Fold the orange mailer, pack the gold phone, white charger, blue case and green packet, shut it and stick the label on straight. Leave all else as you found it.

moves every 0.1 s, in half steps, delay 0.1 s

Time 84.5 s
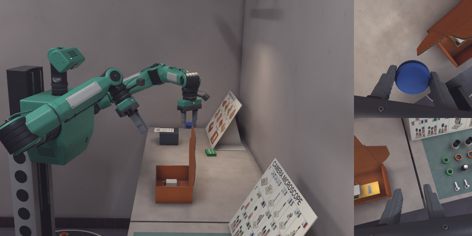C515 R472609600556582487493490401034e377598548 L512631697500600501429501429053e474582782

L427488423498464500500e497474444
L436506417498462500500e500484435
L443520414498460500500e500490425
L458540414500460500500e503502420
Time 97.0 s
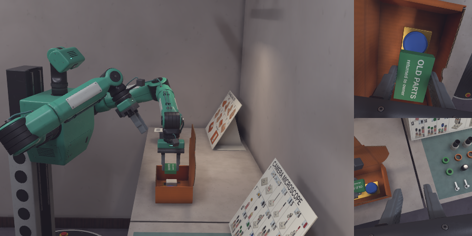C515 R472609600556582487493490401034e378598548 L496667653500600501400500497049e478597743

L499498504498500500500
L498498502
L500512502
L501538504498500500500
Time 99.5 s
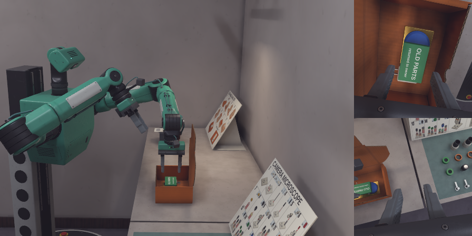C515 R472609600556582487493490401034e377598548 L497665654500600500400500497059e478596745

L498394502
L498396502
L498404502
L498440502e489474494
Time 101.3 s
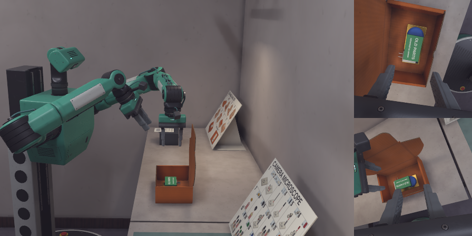C515 R474609623555579528488540409034e380596549 L497641654500600500400500497059e474585745

R499446616595518523500e511500502
R500428611602522532500e513498504
R506412596608524539500e513498504
R511400577609526547500e513498504
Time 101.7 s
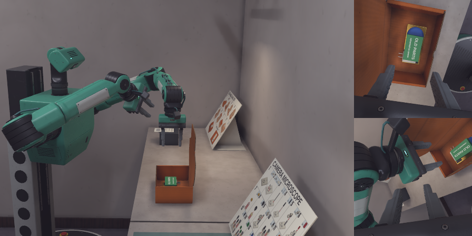C515 R475597647549553569464584460034e382595550 L497641654500600500400500497059e474585745

R521392553610526553500e513498504
R533392529611526557500e513500504
R543400505607526560500e513500504
R552412485601524559500e513498504
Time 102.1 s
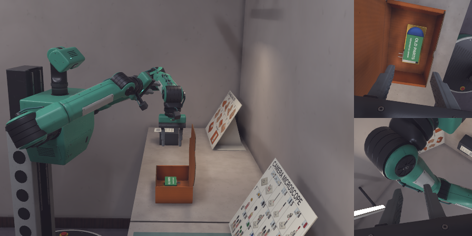C515 R481575656553509585431562537034e384594551 L497641654500600500400500497059e474585745

R556428469595524558500e515502504
R556448458588522555500e513502504
R553464453579520548500e513502504
R551478451568520542500e513502504
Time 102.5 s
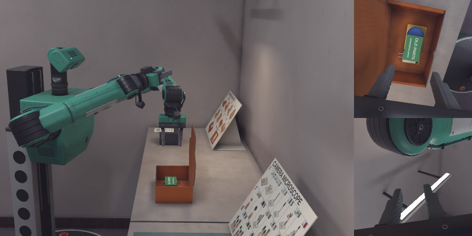C515 R493561648569480569428491569034e386593552 L497641654500600500400500497059e474585745

R542490457556516533500e511502502
R531498467543512525500e509500503
R520500476532510519500e509500503
R510500488518506511500e506502501
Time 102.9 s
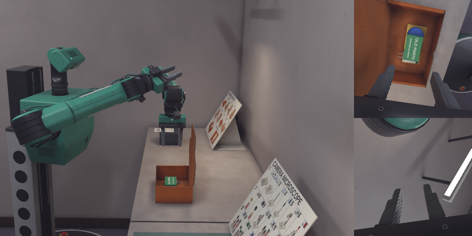C515 R502560639582475552443449565034e387593552 L497641654500600500400500497059e474584745

R502498498e504502501
Re504502501
hold
hold
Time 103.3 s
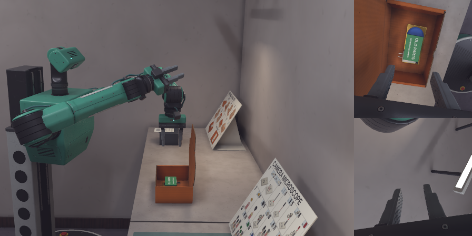C515 R503560637583475549446444563034e387592552 L497641654500600500400500497059e474584745

hold
hold
hold
R496496503
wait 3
B499497502
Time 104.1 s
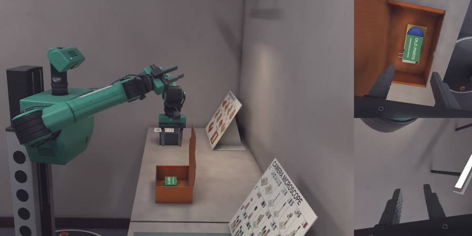C515 R503560637583475549446444563034e387592552 L497641654500600500400500497059e474585745

B495489509
B489476519
L494496499 B483464529
B480454536
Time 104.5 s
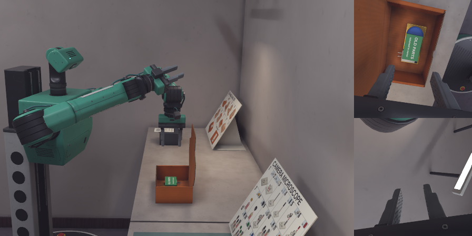C515 R502560638581475552444444561034e389592546 L495641655499600499400499493059e466584743

B478448541
B477446543
B477447542
R498498506 B479452538
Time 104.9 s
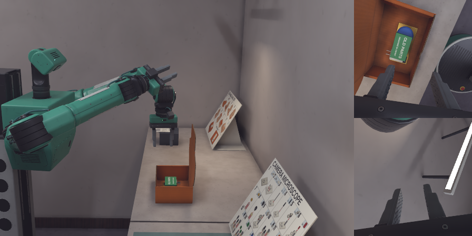C515 R495560636574475562436444553034e395592531 L485641651500600500402500480059e446585736

B483462530
B488473521
B494486511
hold
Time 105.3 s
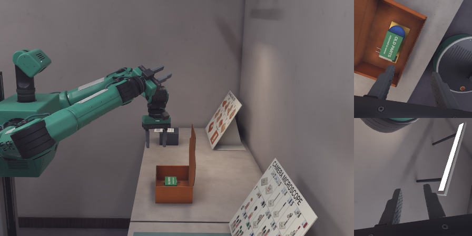C515 R490560634569475568432444548034e399592523 L480640649500600500404500472059e436585732

hold
hold
hold
hold
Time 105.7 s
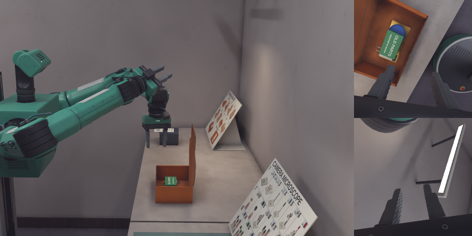C515 R491560635569475568432444548034e399592523 L480641650500600499404499472059e436584732

hold
hold
R500498504500502504506 L501494508498500500481
R510500505504508524500e489452513 L516476527492504499500
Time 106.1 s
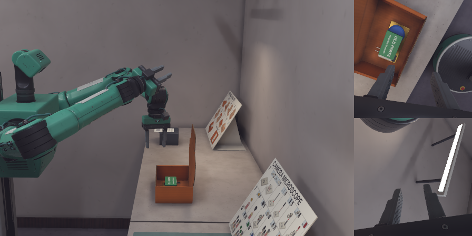C515 R490560634569475568433444548036e398591523 L480640649500600500404500472059e436584732

R518504506508514545500e478414526 L532458549484508497500
R529508511507516555500e472386546 L543452564478508496500
R541510512507518557500e468368567 L544458566478508496500
R547510510507518555500e462360587 L543466562480508498500
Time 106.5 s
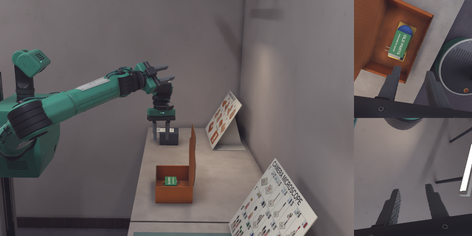C515 R496562635580497560460423550040e393569533 L488632660501599487403498477040e435585746

R538506505506514545500e464378593 L536478551484506499500
R530502503505512535500e472408586 L529488541488504497500
R528500502505512531500e496448564 L525492536490504497500
R526502506505512531500e529490535 L525492536488504497500
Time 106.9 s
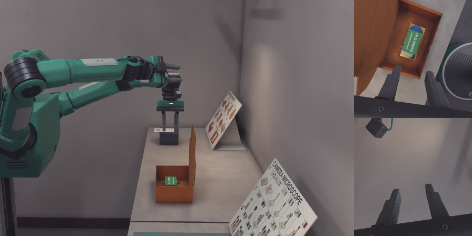C515 R505563636583520551490413549040e387549549 L495629670502597476402497482040e434589754

R533510509507514539500e565526516 L534496549484506499500
R547520510509518555500e592542524 L548504568480508498500
R551532512510520567500 L557518579476510496500
R545544516510520569500 L557532581474510496500
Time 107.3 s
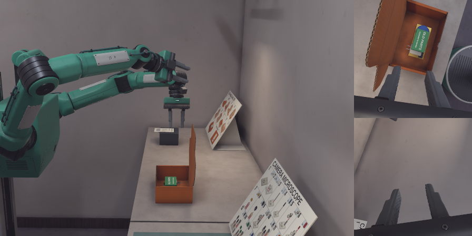C515 R514566638578546544527414543040e403555556 L504629683502593464401497488040e434596763

R533554513510522569500 L551544579476510496500
R523568508512522569500e570522578 L548550572476510496500e502558524
R512586505512522567500e566530570 L536540551480506496500
R504600502510520565500 L516520523
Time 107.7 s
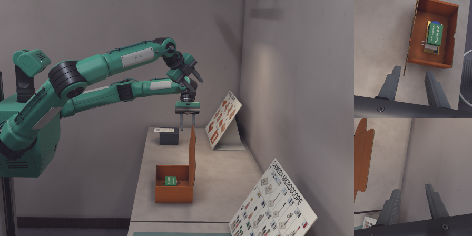C515 R521580640551577538573438528040e417559571 L516639699500585447400498496040e434608770

R496608500509520561500
R490610497509520559500
R488608499509518557500e564582530
R488608503509518557500e564592532
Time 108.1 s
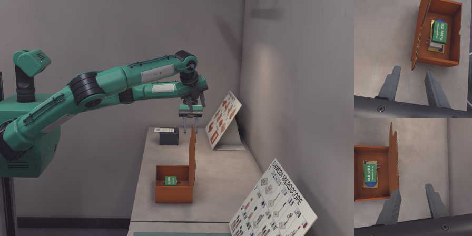C515 R520604640517590539597477512040e430573578 L517640700501584445400498496040e433609771

R490584501506514545500
R492538499502506520500
R494504499
hold
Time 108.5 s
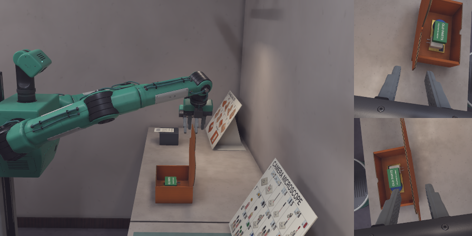C515 R519618641497591542600502503040e435582580 L517641700501584445400498496040e433609771

hold
hold
hold
R498500498 L498498498
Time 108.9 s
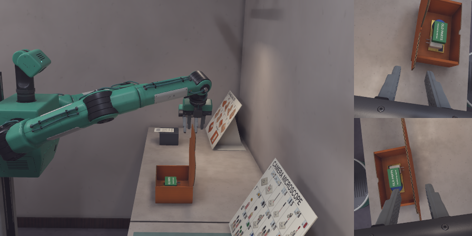C515 R519618641497591542600502503040e436582580 L517641700501584445400498496040e433609771

R498498496 L498498498
hold
hold
hold
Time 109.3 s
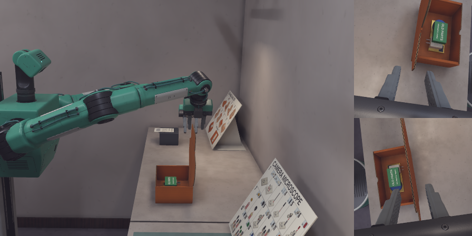C515 R520618640497591542600502503040e436582580 L517641700501584445400498496040e434609770

R497532516
R495566530500500498500
R495576534e512528501
R495562530500500498460e509520507
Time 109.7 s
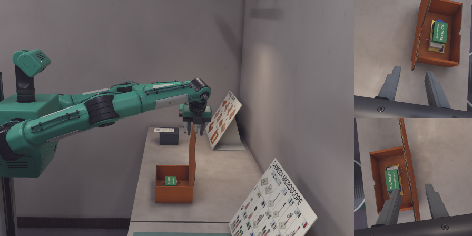C515 R519629646498591542600501503040e437586579 L517641700501584445400498496040e434609770

R496534518
hold
R496498500
R494498499500500496500
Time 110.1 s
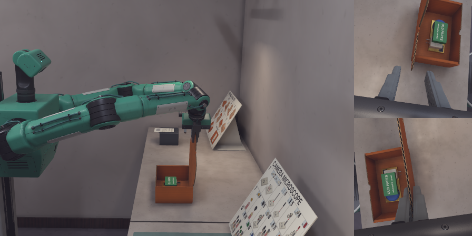C515 R519634648498591542600500503002e438587579 L517641700501584445400498496040e434609770

R486498499500500474500
R476500498502502452500
R468502495501502440500e445462411
R468504495502500436500e442458427
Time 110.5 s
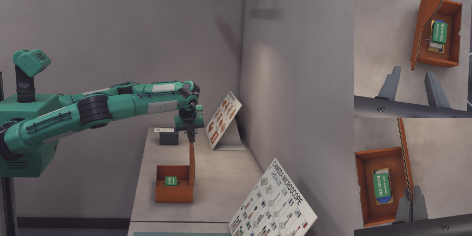C515 R515634648525587543596471502002e429580564 L517640700501584445400498496040e434609770

R472506498502498436500e444456447
R474508498501500438500
R478508500501500448500e457432510
R482506500501498464500e474444526
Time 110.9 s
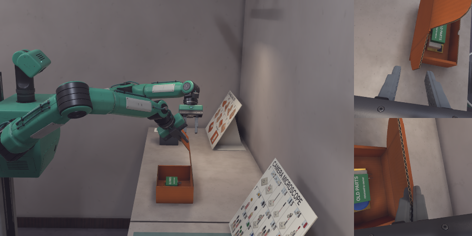C515 R509636647560567543574433501002e417567558 L517640700501584445400498496040e434609770

R488506501500498474500e494486505
R490508499500498476500e511538471
R492508499500500474500e523576448
R494510499501500468500e530614432
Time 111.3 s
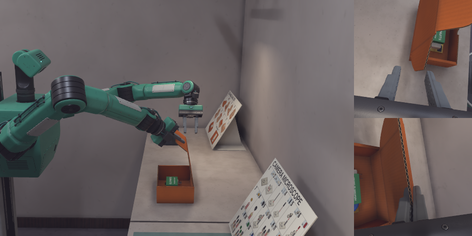C515 R506637648572554544559420502002e417572552 L517641700501584445400498496040e434609770

R494510497502498456500e532644431
R496512496501500448500e527648444
R498512498501500442500e523642464
R498514498501500440500e518634477
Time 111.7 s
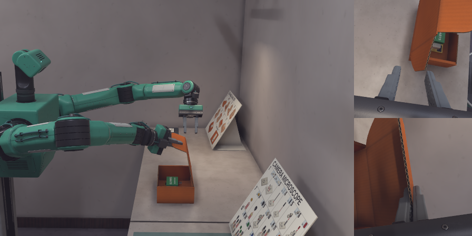C515 R505638647586523544526403501002e422601540 L517641700501584445400498496040e434609770

R500514498501498438500e515626491 L498498500
R500512498501500440500e510612497
R500508498501500462500e508570503
R500504498501500486533
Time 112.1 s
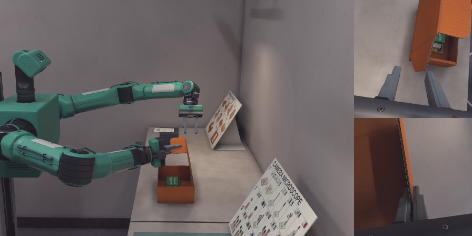C515 R505641648588488545486401499002e424623539 L517641700501584445400498496040e434609770

hold
hold
hold
R494498495
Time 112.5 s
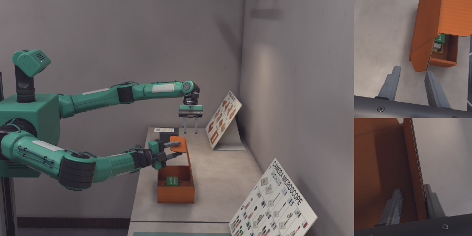C515 R505641648588487545486401499035e424623539 L517641700501584445400498496040e434609770

R466496481
R437492464500500502500
R435488444501500516500e441472443 Le503500494
R450486429501498534500e427448437
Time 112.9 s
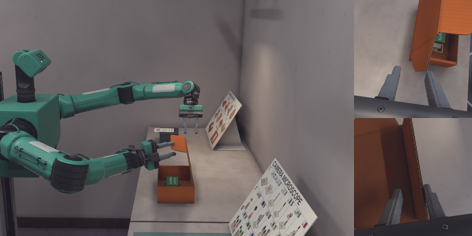C515 R495640640589492545491400499035e416621530 L517641700501584445400498496040e434608770

R474486427500496546500e424434445
R494488433499496552500e430422456
R503490440501496554500e442410477
R506492452502496548500e457414492
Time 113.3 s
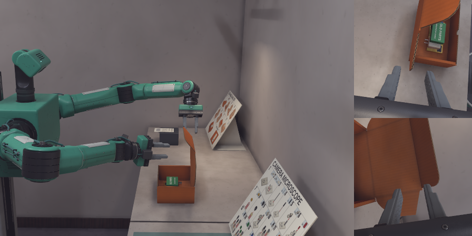C515 R492638625584524548528404499035e400604520 L517641700501584446400498496040e434608770

R507492462501496540500e471412508
R507496468501496536500e480398524
R507498470501498536505e484370549
R508496473499500532500e489384553
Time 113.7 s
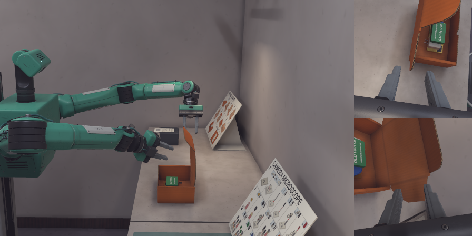C515 R494638617573546551554416500040e394582524 L517641700501584446400498496040e434608770

R512492481500502524500e499434538
R511498487500500520500e510476521
R509502491500498518500e513496511
R509502493500498518500e516516499
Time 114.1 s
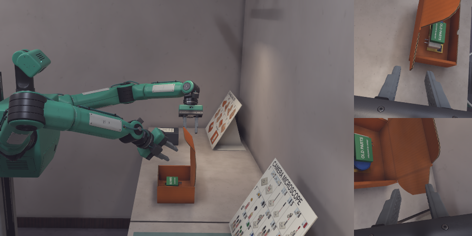C515 R497637613564557551567425500040e393574529 L517641700501584445400498496040e434608770

R506502495500498518500e519534492
R507500493500498518500
R509500491500500518500
R509498493500500518500
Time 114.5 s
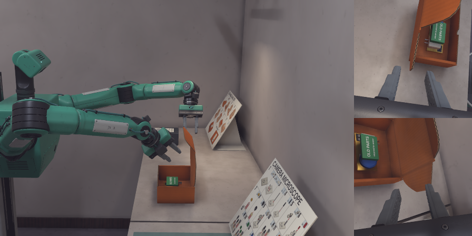C515 R500637611555565552576435500040e396580528 L517641700501584446400498496040e434608770

R527504490501498532500
R553512489501496556500e593550542
R565516494502494566500e617562566
R558514497503494562500e613548586
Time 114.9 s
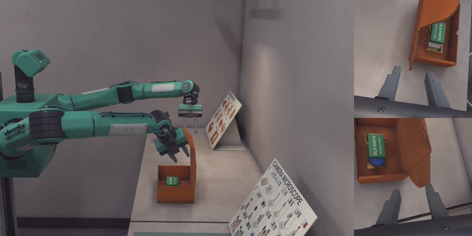C515 R510640609527580554594467502040e413589535 L517641700501584446400498496040e434608770

R552508497501496556500e606542602
R536500497501498540500e581540585
R514502497
R500498496498500504500
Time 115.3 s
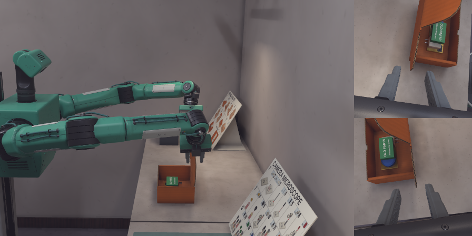C515 R518641609500584555600497504040e428596550 L518641700501584445400498496040e434608770

R496496498498500500500
hold
R503512506500502500500 L500512496
R510532519500506504500 L501534486500500498500
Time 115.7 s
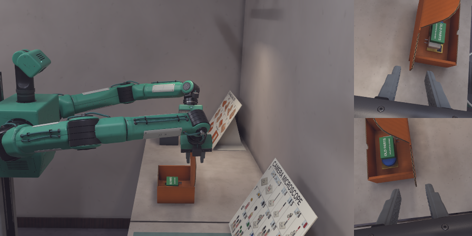C515 R518642609500584554600497504040e428596551 L517641700501584445400498496040e434609770

R510544527499506506500 L500546478500500496500
R506544529 L498544476
R498532522500502500460 L498530480500500498460
L497512490
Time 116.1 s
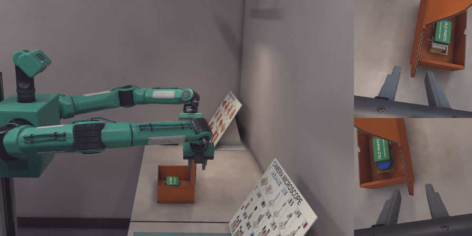C515 R520651615499584554600500501037e431601554 L518651695502584446400500496028e435614769

R496500502
hold
hold
hold
R492498503500514500500e493490491 L492498499500484500500
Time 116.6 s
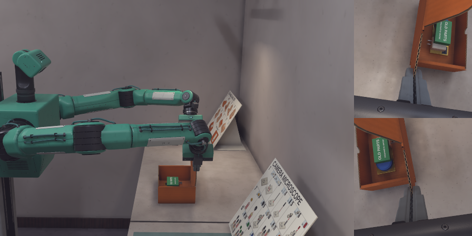C515 R520652615500584554600500501002e431601554 L518651694503584446400500496002e435614769

R482498504500540500500e467472463 L482498496500458500500
R471498508500558498500e454464450 L472498494498442500500
R469498511500564498500e453460458 L469498489498436500500
R471500514502566500500e461466468 L471498485498436500500
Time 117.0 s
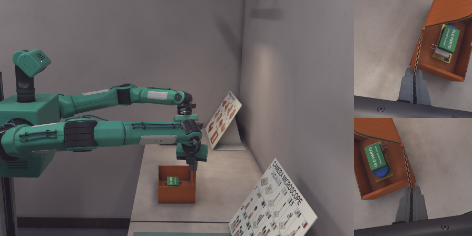C515 R516652616518584552595499470002e422593544 L514651694521584449407501464002e428609780

R473500516502566498500e470470479 L471498483498436498500
R472500518502564496500e479474490 L471500481498438498500
R474500518502562496500e486464505 L474500480498438498500
R476502520505558494500e494448526 L478502478496440496500
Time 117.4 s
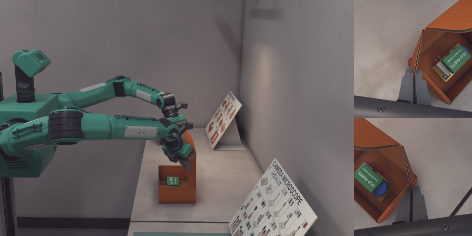C515 R510652619543582538569497428002e415585541 L508651690545582464435503424002e425597781

R480504522505556494500e503456532 L482504478496442496500
R480504522505556492500e516488525 L482506478495444494500
R480510522507558489500e527524514 L482510476493444489500
R476514522510558483500e534534519 L478514476491442483500
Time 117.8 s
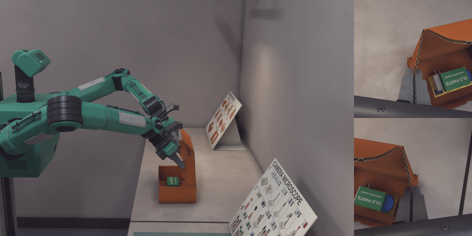C515 R506653623560578518532496405002e417581545 L504652685562577486473503404002e428590772

R474520522512556473500e538530527 L474520478488444475500
R472526518513548465500 L471528483487452467500
R469536509510530453500 L469538491490470455500
R468546501507516444500 L466548499493484445500
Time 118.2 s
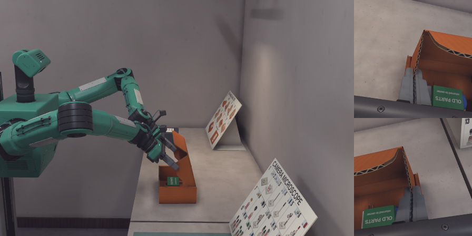C515 R500657628581559498496502400002e425589550 L499656680581559507510498401002e434592760

R470552497505508440500e540616503 L470554501495492441500
R476550498503504444500e534628501 L476552504497496446500
R486530497501502466500e518588502 L484532503497498468500
R494510495e504530498 L492512503497500490500
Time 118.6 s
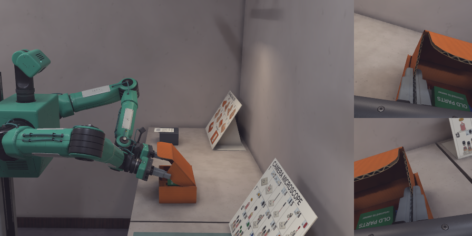C515 R494667628598520497495509400002e431611550 L493666680598520509511493401002e440605751

hold
L495500506496500502500
R502498496502502502518
L500502504
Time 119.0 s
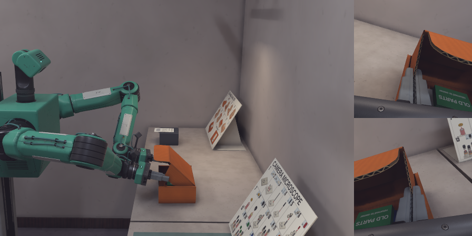C515 R493668629598519497496508400002e431611549 L493667680598519509511492401002e440605751

hold
R500500500500502500500
R490498499
R454490500
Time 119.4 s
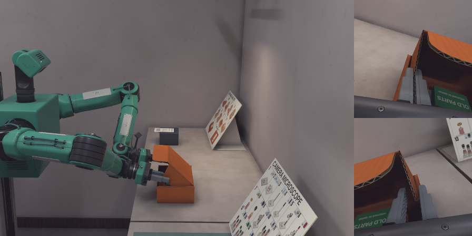C515 R494668628598519496494509401020e431611549 L492667680598518509511491401002e440605752

R424482493e489492483
R426480474499494506500e462490447
R450480450501486512500e424504407
R484484424503480516500e384504376
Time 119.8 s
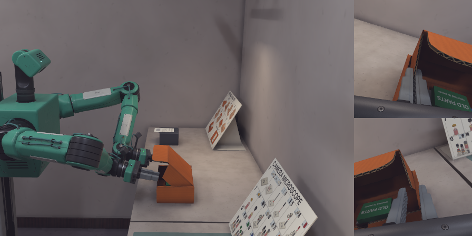C515 R480664624597523500498509400020e422611537 L493667680598518509510491401002e440605752

R507486420502478518500e370516382
R508490453503486512500e408538422
R503494486e461548466
Re487550487
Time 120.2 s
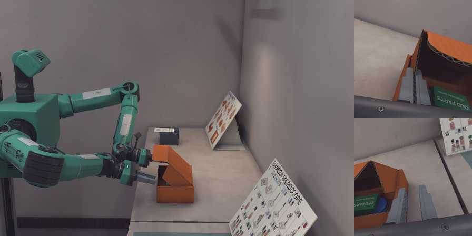C515 R481662611594532512508512401020e403617520 L492667680598519509511491401002e440605752

R500498502e491550491
Re487548491
Re489546493
Re488552495
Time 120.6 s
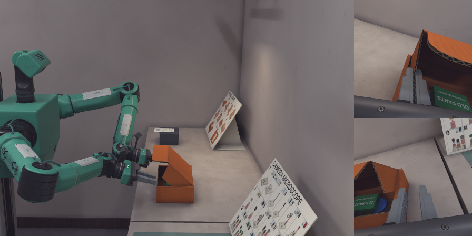C515 R481662611594532512508512401020e400627518 L492667680598518509511491401002e440605752

Re488554497
Re488550497
Re490542499
Re490544501
